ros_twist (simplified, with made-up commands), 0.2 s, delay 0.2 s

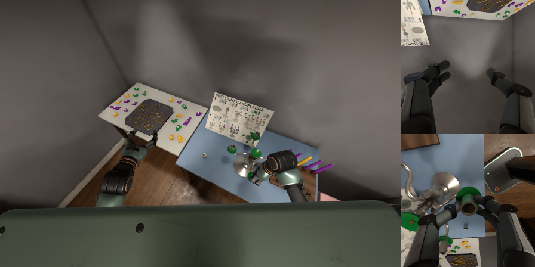R 299 -281 999, 6 4 -100, -84 54 -3, 19, tips 0 -19 145, 12 17 145, -12 18 145. L 450 243 1176, 96 -8 -25, 13 98 17, 68, tips 0 43 146, 12 -41 147, -12 -42 147. Base. Camera 120 -2 1683, 54 -1 -84, -2 -100 0

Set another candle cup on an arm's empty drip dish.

right_twist: {linear: {x: -0.007, y: 0.000, z: -0.005}, angular: {x: 0.10, y: 0.08, z: -2.05}}
right_gripper: {position: 0.004}
right_thumb: {thumb_x: 0.000, thumb_y: 0.000, thumb_z: 0.000}
right_index: {index_x: 0.000, index_y: 0.000, index_z: 0.000}
right_middle: {middle_x: 0.000, middle_y: 0.000, middle_z: 0.000}
left_twist: {linear: {x: 0.000, y: 0.000, z: 0.000}, angular: {x: 0.00, y: 0.00, z: 0.00}}
left_gripper: {position: 0.068}
left_thumb: {thumb_x: 0.000, thumb_y: 0.000, thumb_z: 0.000}
left_index: {index_x: 0.000, index_y: 0.000, index_z: 0.000}
left_middle: {middle_x: 0.000, middle_y: 0.000, middle_z: 0.000}
cmd_vel: {linear: {x: 0.000, y: 0.000}, angular: {z: 0.00}}
